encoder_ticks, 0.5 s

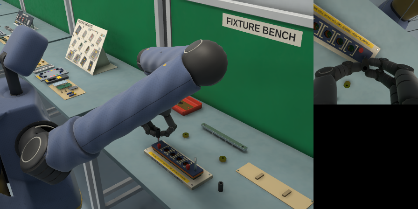R joints 129 30 -113 130 -66 25 61, 550 -77 87, -3 2 -100, -60 80 4, 8, tips 0 -19 159, 15 14 160, -15 8 159. Torso joints 466. Base. Camera -38 -1177 927, 41 77 -49, 87 -50 -5
3511,2395,768,3529,1297,2337,2746,8,0,-19,159,15,14,160,-15,8,159,466,0,0,2048

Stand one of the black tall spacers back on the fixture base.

3479,2390,755,3536,1306,2295,2750,0,0,-16,158,15,10,158,-15,8,159,466,0,0,2048
